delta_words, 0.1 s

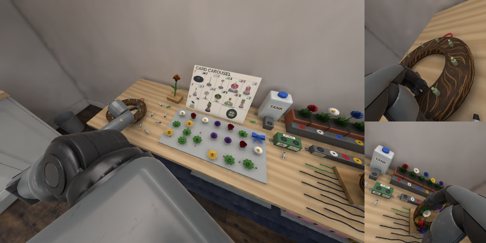R 553 229 34, 0 100 0, 71 0 71, 96, tips 17 -13 122, 29 106 123, 6 107 125, -18 107 121. L -351 605 525, 1 100 0, 54 0 -84, 51, tips 15 -13 123, 26 -78 125, 6 -82 125, -14 -43 56. Base. Head 45 50. Camera 648, 0 77 64, 100 0 0

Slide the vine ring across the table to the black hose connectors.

R right 1 near 1 tipaway 0t500500500 L left 4 down 10 near 21 ccw 2 tipleft 1 close 15t509476497i499513498m500516496r500500500 B500500500 E500500
